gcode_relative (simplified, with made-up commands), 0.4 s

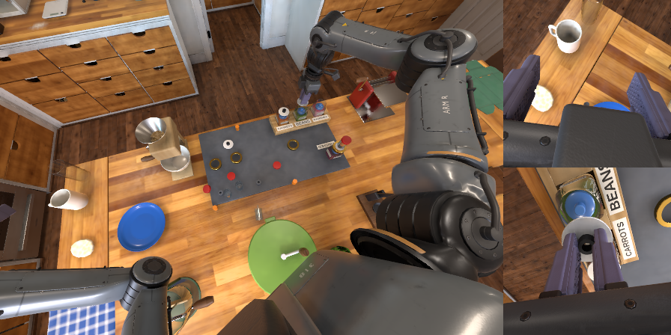R 495 -584 1086, 0 0 -100, -83 55 0, 17. L 612 440 1282, 71 0 -70, 0 -100 0, 94. Base. Head -39 69. Camera 203 -36 1692, 28 -23 -93, -63 -77 0

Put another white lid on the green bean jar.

T1 G91 G1 X-3.9 Y-12.6 Z-10.1 A0.0 B0.0 C0.0 S10.9
